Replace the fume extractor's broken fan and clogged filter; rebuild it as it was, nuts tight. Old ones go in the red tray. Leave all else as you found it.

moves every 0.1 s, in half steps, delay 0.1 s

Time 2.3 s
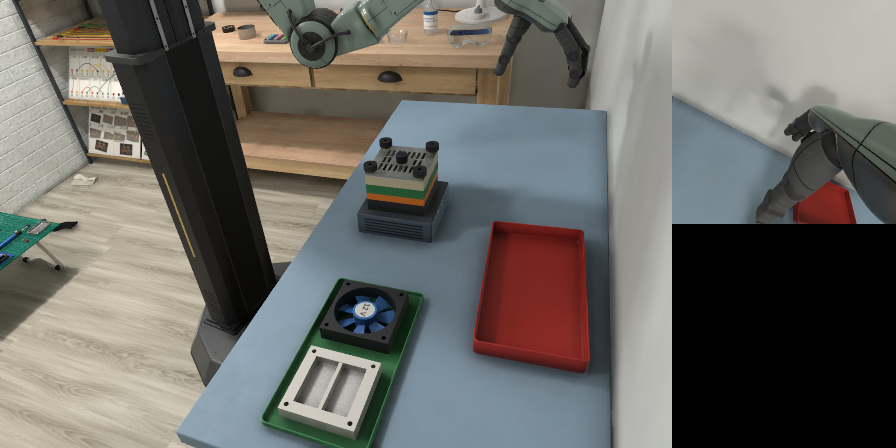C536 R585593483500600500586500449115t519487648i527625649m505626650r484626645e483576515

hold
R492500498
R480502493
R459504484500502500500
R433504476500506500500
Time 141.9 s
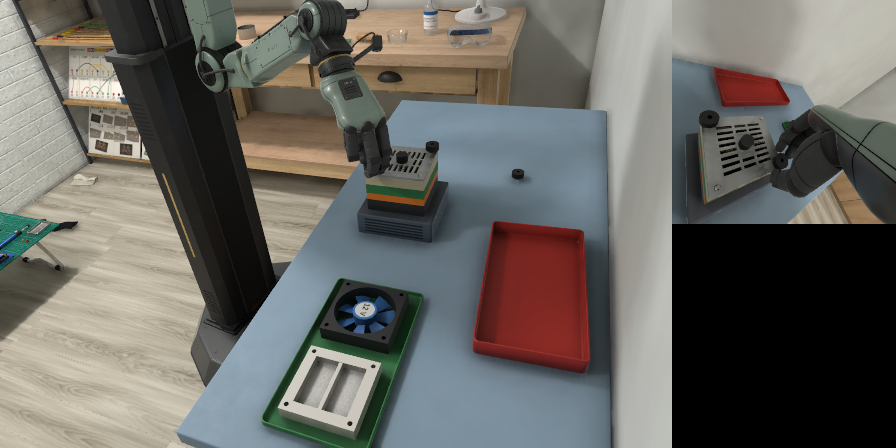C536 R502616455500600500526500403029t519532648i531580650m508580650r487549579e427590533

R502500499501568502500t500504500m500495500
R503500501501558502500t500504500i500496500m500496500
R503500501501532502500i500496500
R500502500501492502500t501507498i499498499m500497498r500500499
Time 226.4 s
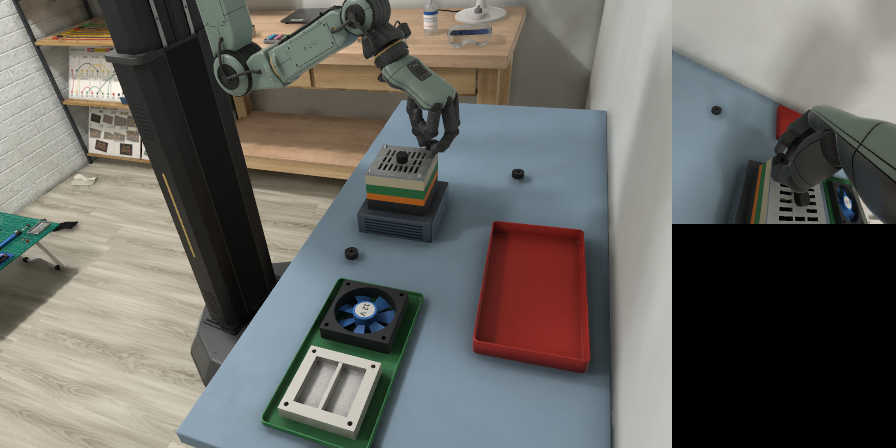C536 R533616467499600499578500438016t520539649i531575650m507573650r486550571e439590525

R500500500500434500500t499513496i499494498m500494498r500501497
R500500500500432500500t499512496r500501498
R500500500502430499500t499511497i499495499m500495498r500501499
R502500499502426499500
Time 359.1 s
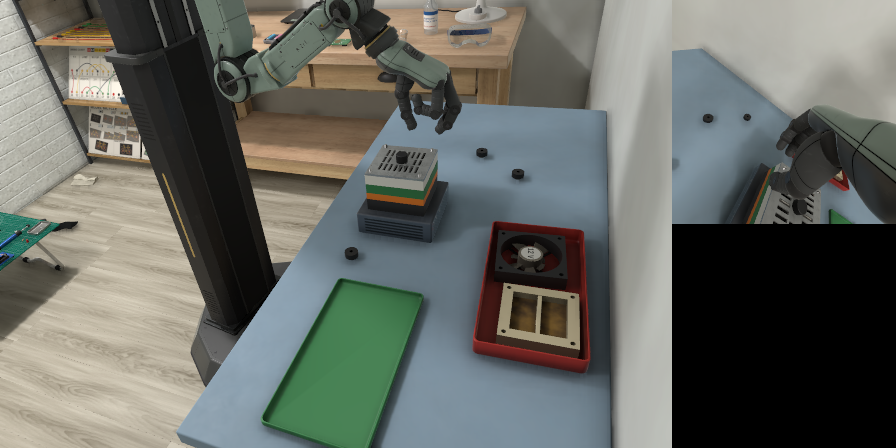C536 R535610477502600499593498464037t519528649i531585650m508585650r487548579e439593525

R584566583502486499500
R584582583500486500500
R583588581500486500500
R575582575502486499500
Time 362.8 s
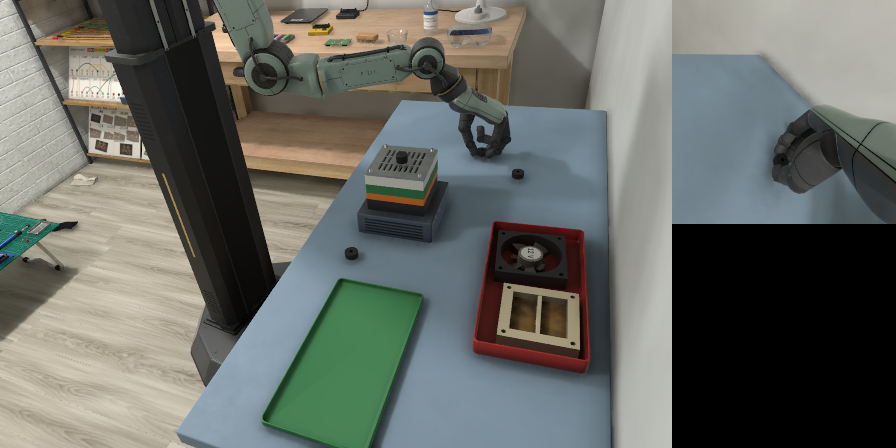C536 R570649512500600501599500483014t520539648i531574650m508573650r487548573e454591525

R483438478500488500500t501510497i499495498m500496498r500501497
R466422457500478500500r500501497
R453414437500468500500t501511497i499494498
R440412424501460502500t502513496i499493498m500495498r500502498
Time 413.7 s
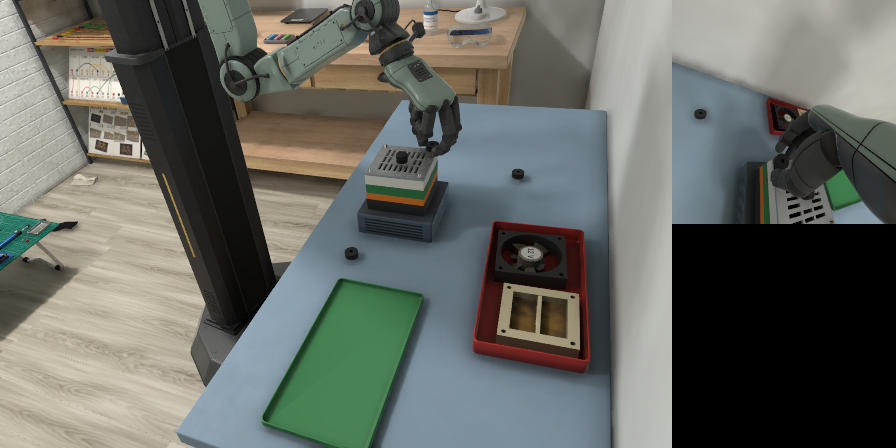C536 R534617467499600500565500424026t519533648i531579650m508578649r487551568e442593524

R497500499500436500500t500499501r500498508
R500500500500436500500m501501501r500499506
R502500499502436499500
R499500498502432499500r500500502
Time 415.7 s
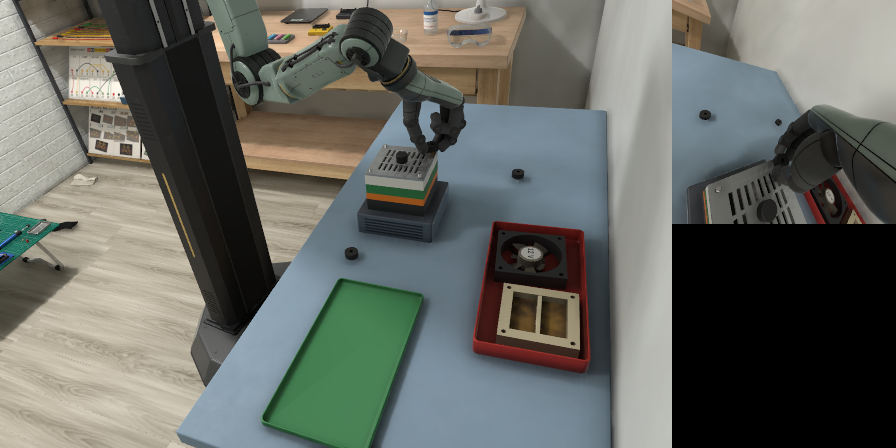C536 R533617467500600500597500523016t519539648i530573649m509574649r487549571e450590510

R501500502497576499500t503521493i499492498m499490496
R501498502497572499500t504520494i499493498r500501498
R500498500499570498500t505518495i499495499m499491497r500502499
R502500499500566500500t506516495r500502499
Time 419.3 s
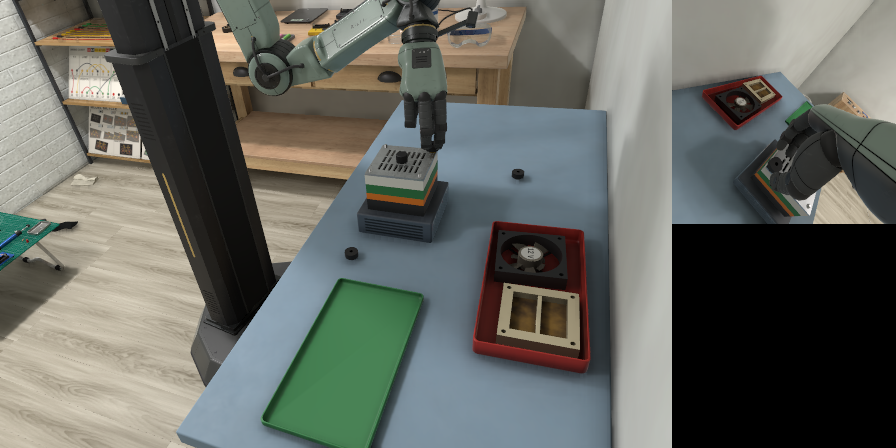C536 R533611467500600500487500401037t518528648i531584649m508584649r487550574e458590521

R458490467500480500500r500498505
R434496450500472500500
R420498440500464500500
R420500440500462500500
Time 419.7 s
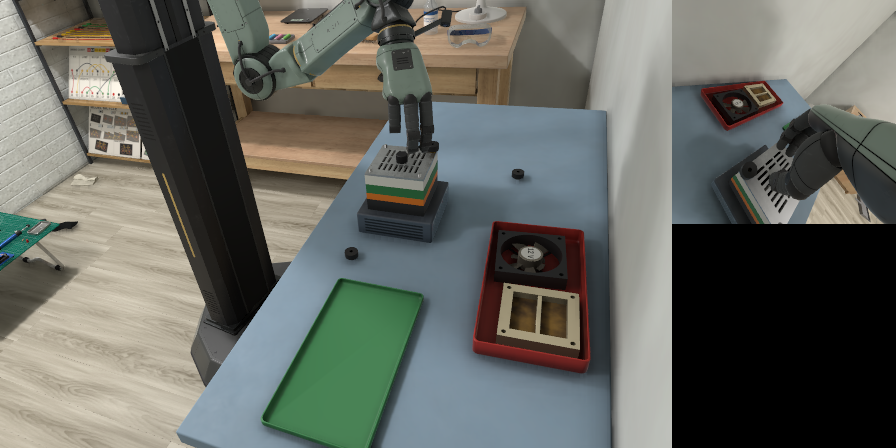C536 R522609458500600500505500400037t519528648i531585649m508584649r487548579e450592521

R427500445500466500500
R432502449497468499500
R434510450497470499500
R434514450498470501500
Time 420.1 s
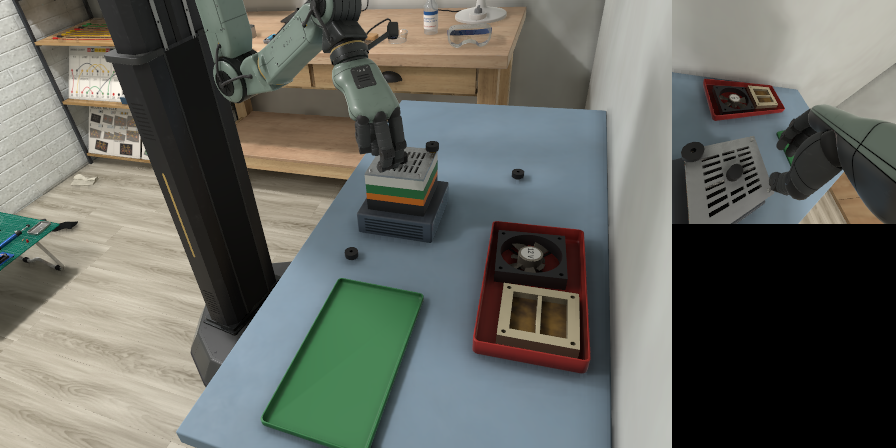C536 R506609446500600500531500405037t519528648i531585649m508584649r487548580e438593524

R434524450498470501500
R435544452500472500500
R444564458500476500500
R463578471497482499500
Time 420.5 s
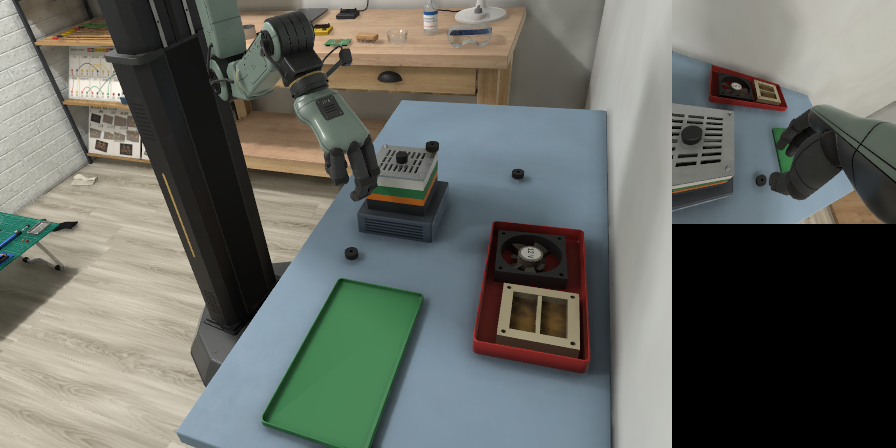C536 R492617435500600501552501414037t519528648i531585649m508584649r487548580e434593527

R479584484498490501500
R491582496498496501500
R498570501
R501552502
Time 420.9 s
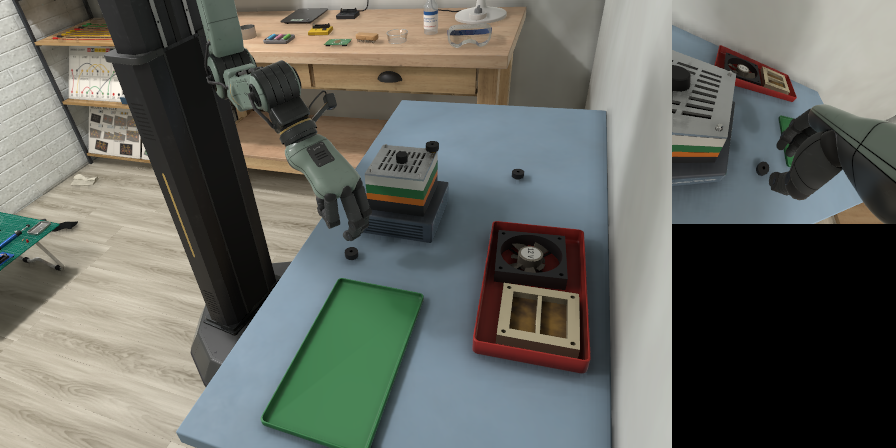C536 R488635432500600501558500418037t519528648i531585649m508584649r487548580e432593530

R503532501
hold
R501504502
hold
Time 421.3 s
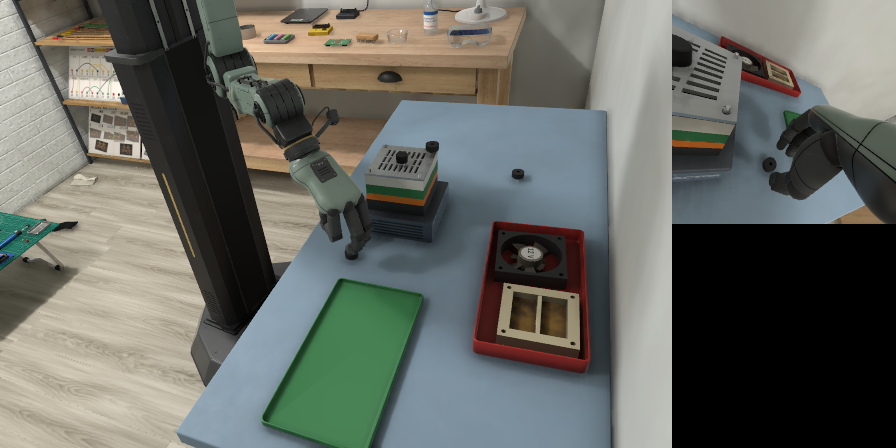C536 R488641432500600500558500418037t519528648i531585649m508584649r487548580e431593532

R500500500
hold
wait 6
R505518501500502500500
R510536501
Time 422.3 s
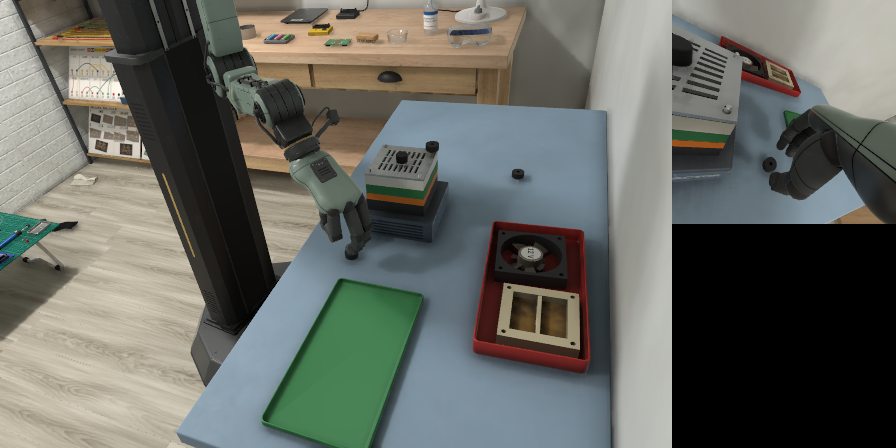C536 R488641432500600500557500418037t519528648i531585649m508584649r487548580e431593532

R507538500
R502528499
R500518500
R498510501t500501500m500499500
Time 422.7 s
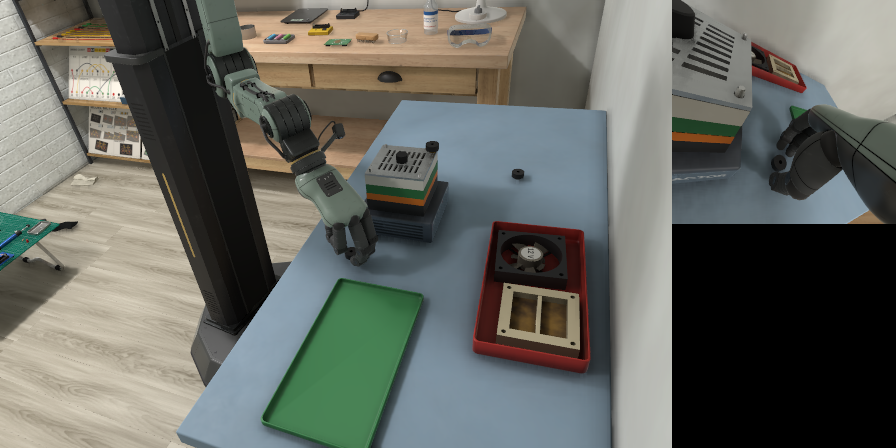C536 R490648432500600500557500418037t519528648i531585649m508584649r487548580e431593532

R498506501t500505500i500497500m500496500
R500502500t500508500i500493500m500492500
Rt500510500i500491500m500490500
Rt500503500i500491500m500496500
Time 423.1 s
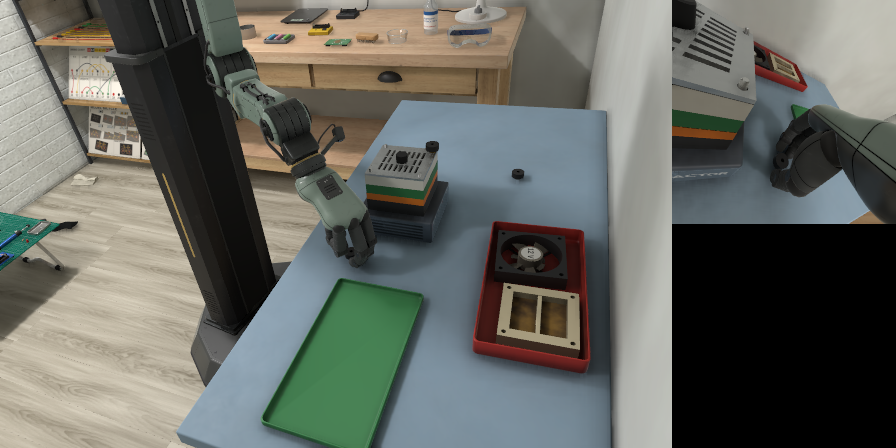C536 R490649432500600500557500418026t519534648i531580649m508578650r487548580e431593532

Rt500503500i500497500m500497500
Rt500499500i500502500m501500500
Rt501513497i499497499m500494498r500500498
Rt502518495i499493498m499492497r500500496
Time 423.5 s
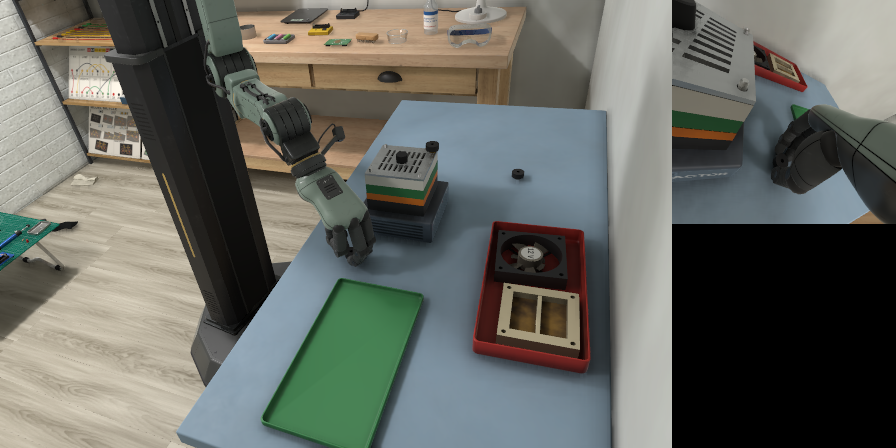C536 R490649432500600500557500418020t519536649i531576649m508575650r487548580e431593532

Rt502515495m499493497
Rt501515495i499492498m500492497r500500496
Rt501515495i498491498m500491496r500500497
R500498500i498491497r500500497
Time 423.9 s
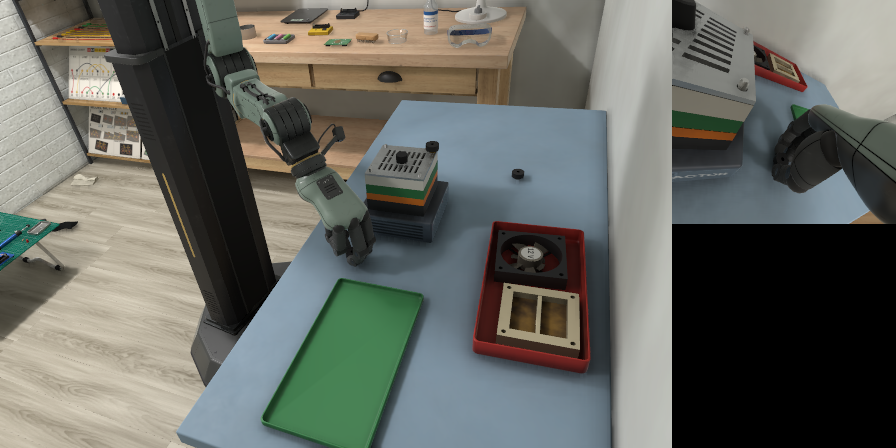C536 R490649432500600500557500418015t520541648i531575649m508574649r487548574e431593532

R500490500t500514495i498492497r500501497
R500478500t500513496i499494498m500492497r500501497
R500458500m500493497r500501497
R501438502500498500500r500501497
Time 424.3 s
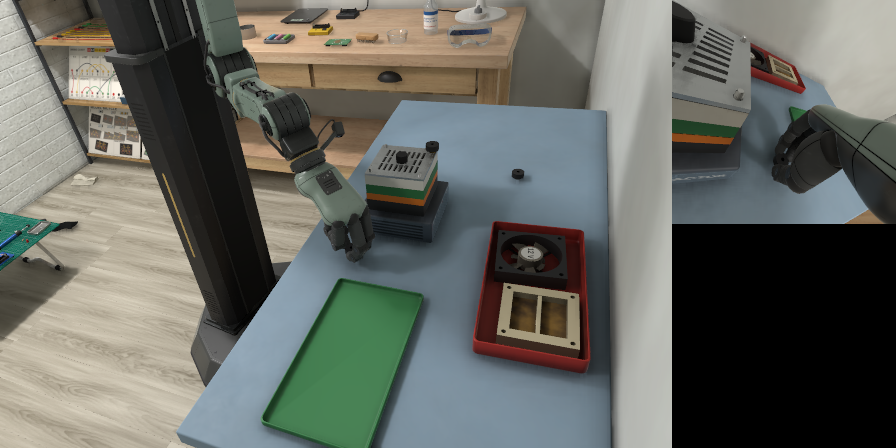C536 R490646432500600500557500418014t520540648i530574649m508573649r487549571e431593532

R505424509500488500500t500515495i499494498m500492497
R509414516501476502500t500517494i499493497m500491496r500502498
R517410525503462501500t500519493i499492497m500490495
R523410535502448499500t500520493i499491497m499489495
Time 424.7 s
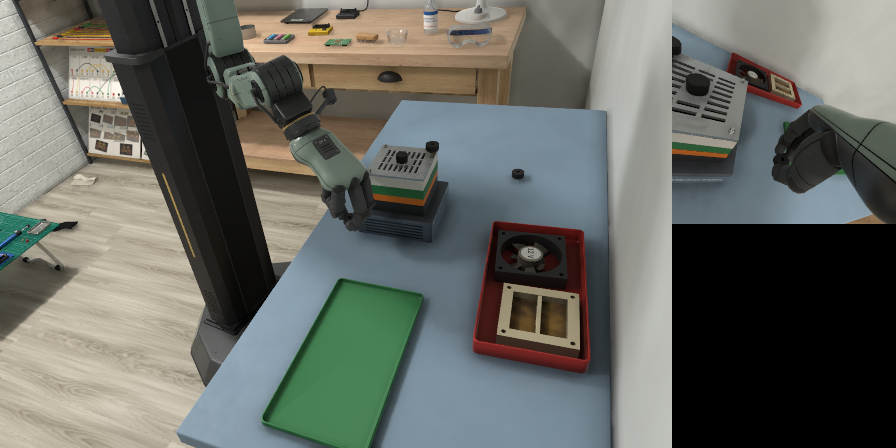C536 R491628435500600499567500426014t520540648i531574649m508574649r487551567e432593530

R527418542502438499500t500521492m499488495
R528428544503432501500t501522492i498490497
R529446543503430501500t501523492m500487495
R529466543503432501500
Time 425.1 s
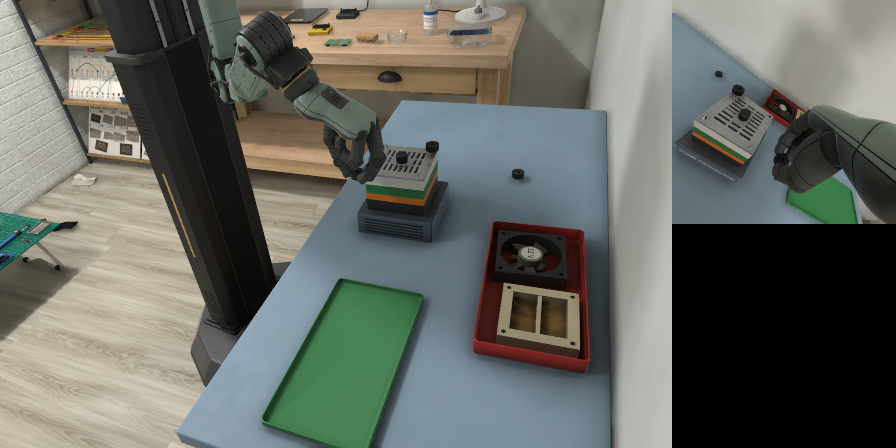C536 R497612444500600499593500464013t520541647i531573649m507574649r487552567e435593523

R526484541503438501500t500521492
R522496534502448499500t500519493i499492497
R517504525503462498500t499517494i499493498m500487495
R511506515502478499500t499515495i499494499m500488495
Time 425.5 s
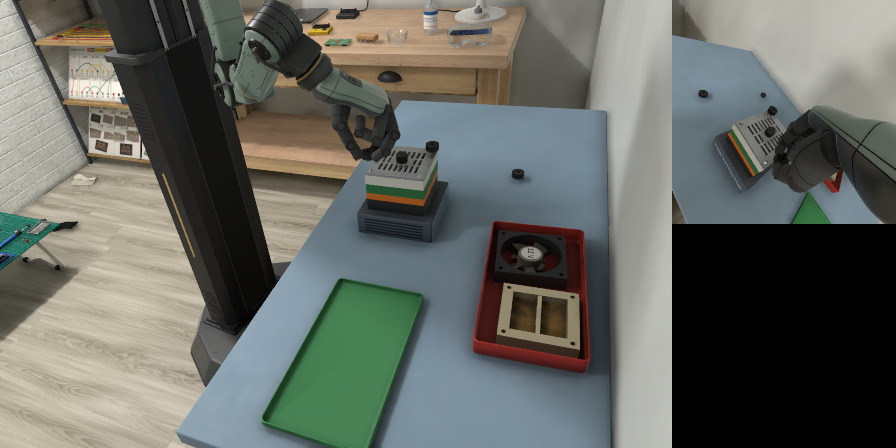C536 R502609452500600499600500506012t520542647i531572648m508574650r487552567e439592515

R504506507502490499500i499495499
Rt499514495m499489495
R500502500t499512496i499496499m499491496
Rt498511497i499497499
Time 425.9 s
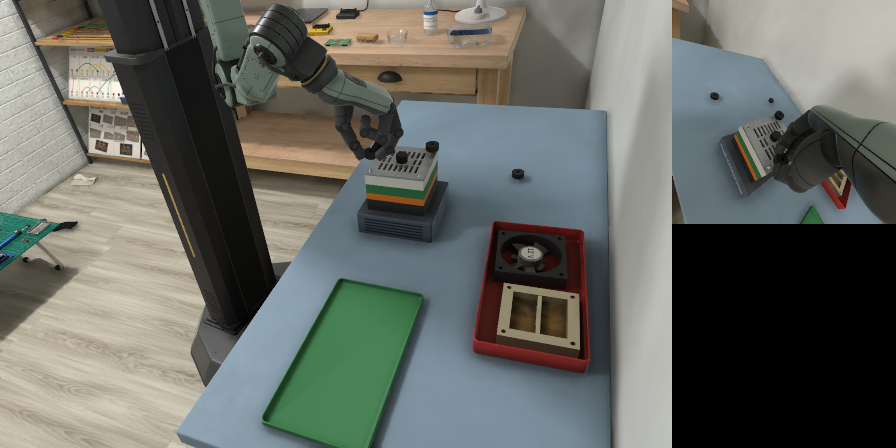C536 R503610454500600500599500513013t520541648i531572649m508574650r487552567e440592513

Rt498510497
hold
Ri500498499
hold
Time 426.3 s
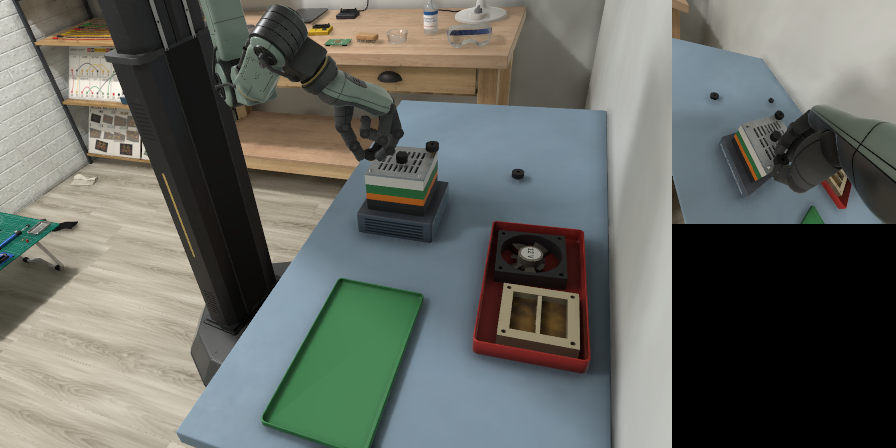C536 R503610453500600500599500513013t519540648i530572649m507574649r487552567e440592513

hold
Rt499513496i499496499m500489496
hold
hold
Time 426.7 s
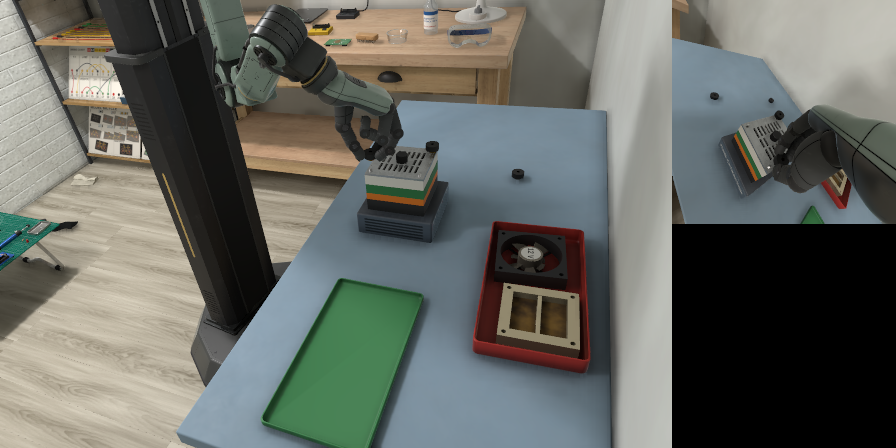C536 R503610454500600500599500513013t519540648i530572649m507574650r487552567e440592513

R498502501501500502500
R497506502
R498518504t499512497i500497500m500490496
R498528504500498500500
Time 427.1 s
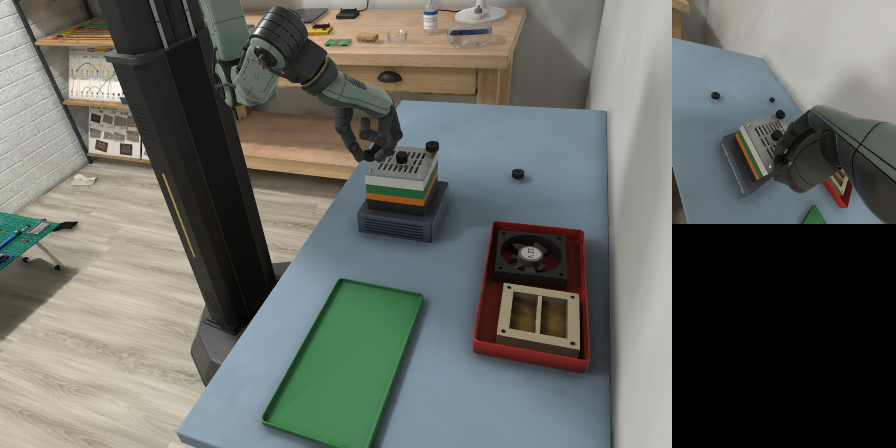C536 R502611454500600500599500513013t519540648i530572649m507574650r487552567e440592514

R499524503t499511497i500498499m500491496
R500514500t499509497i500499499m500493497
R500510500t499506498i500501500m500494498
R500506500498504501500t498505498
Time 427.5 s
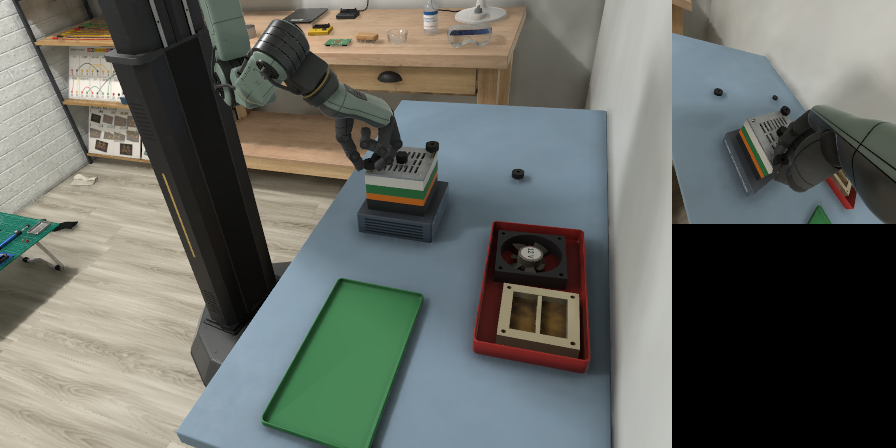C536 R502616454500600500599500514014t519540648i531572649m508574650r487552567e439593516

R498502501498524501500t499507498m500493497
R498502501500546500500t499508498i499498500m500492497
R498504501500562500500t499510497i499497499
R499504503500572500500
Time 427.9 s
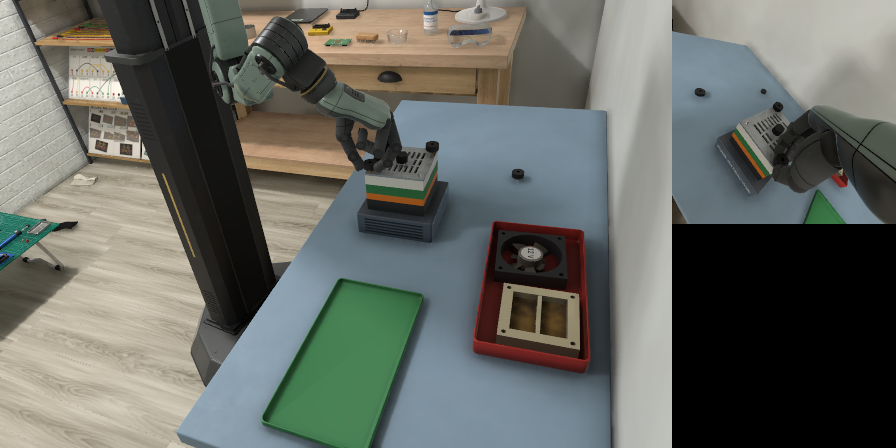C536 R502616454500600500600500490015t519539648i531573650m508574650r487552567e437593521

R499502503500574500500t500510497
R498502501498572501500
R498502501498568501500t501511497i499496499m500491497
R499502503500566500500
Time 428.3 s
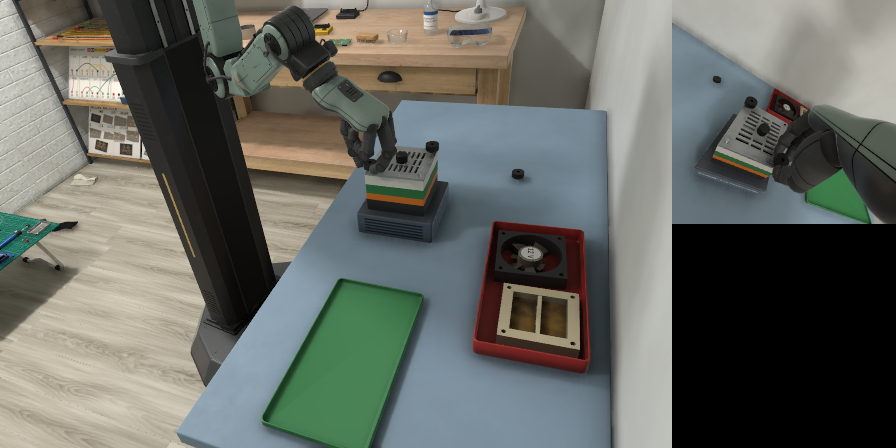C536 R502616455500600501580501440015t519539648i531574649m508574650r487552567e431593532

R499504503500564500500
R499504503498562501500m500492497
R499502503498564501500
R501502502501566502500
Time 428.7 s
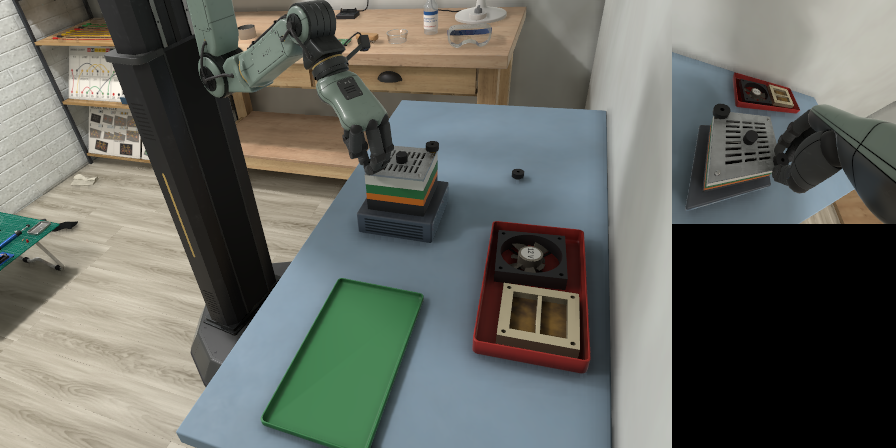C536 R502616455500600500543500410015t519539648i531574650m508573650r487552567e427593534

R501504502501568502500
R501504502500566500500
R501502502500558500500t500510497
R501502502501546502500
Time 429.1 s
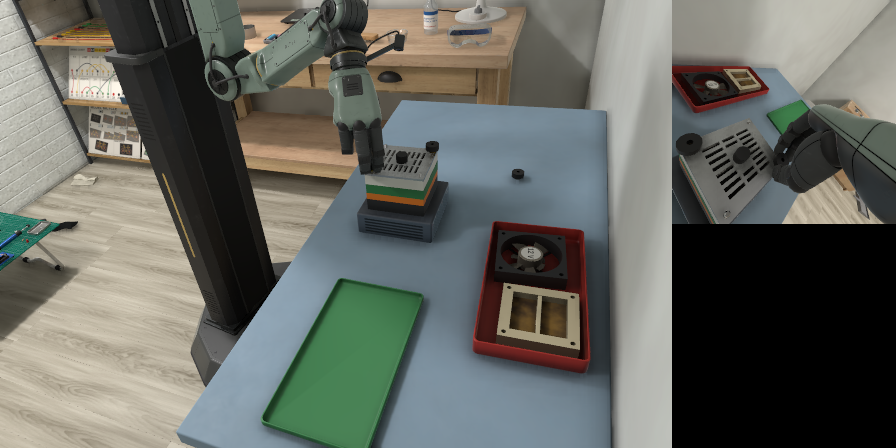C536 R503616455501600500495500400015t519539648i531574650m508573650r487552567e432593529

R500502500501526502500
hold
hold
R500500500503480501500t500507498i499497499m500495498
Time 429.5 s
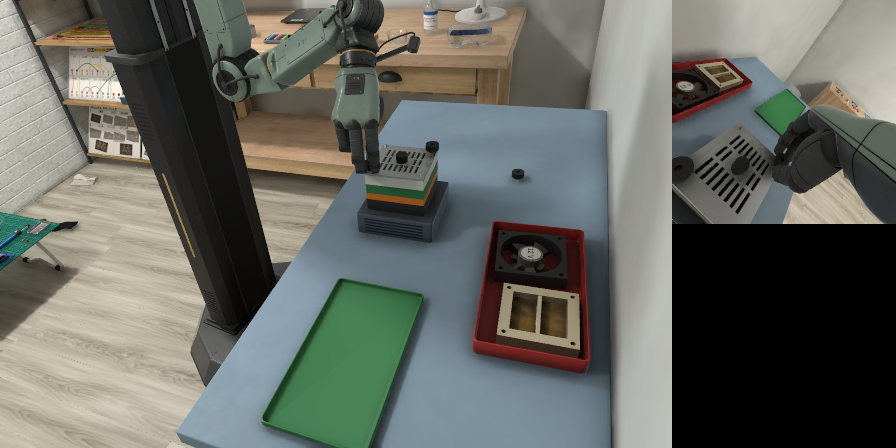C536 R503616455500600499478500402015t519539648i531574650m508573650r487552567e437593526

R499498498503460501500t500502500i500499500m500498500
R499498498500444500500t500499500i500501500m500501500
R499500498499432498500
R500500500499430498500t499500500i500501500m500502500
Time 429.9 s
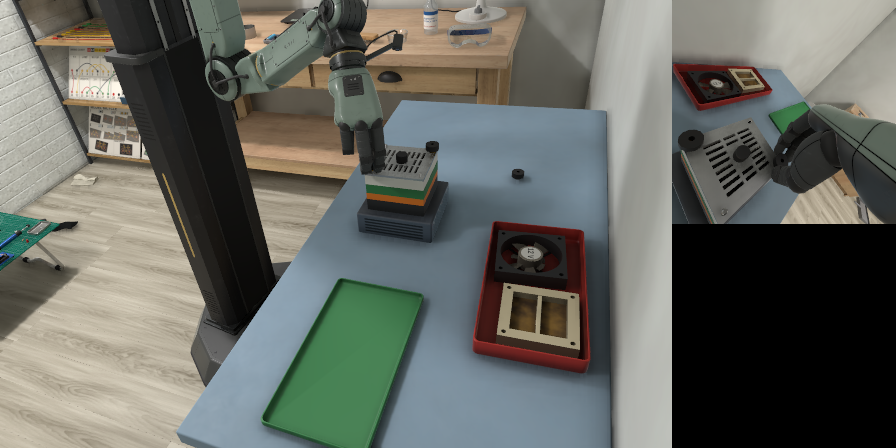C536 R503616455499600501511501401018t519537649i531574650m508574650r487552567e432593529

R500500500499434498500t499500500i500501500
R500500500499436498500t501507498i499497499m500497499r500497512
R500498500500436500500t502516495i498493498m500492497r500497509
R499498498500440500500t502523492i498489497m499488495r500499503
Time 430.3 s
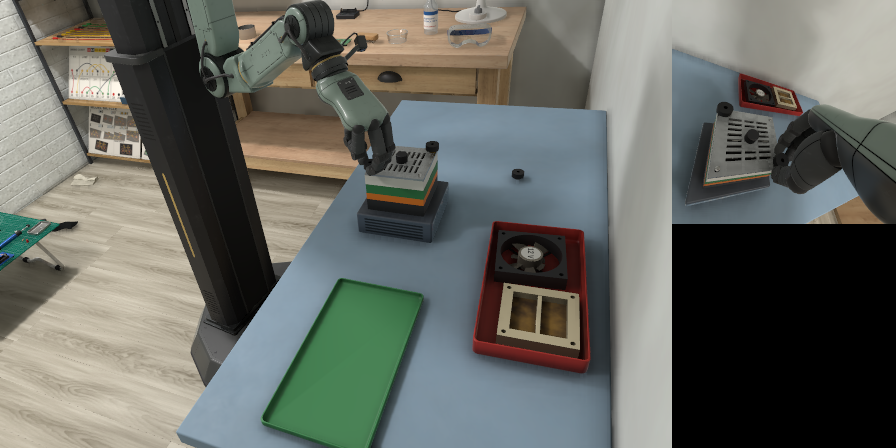C536 R502616455499600500558501419018t520538648i531575649m508575650r487549574e428593534

R499498498501448497500t502524492i498489497m499487495r500500497
R500498500501468497500r500500497
R500498500500504500500t501522493m500490496r500501497
R500498500500536500500t501520494i499491497m500491496r500501497
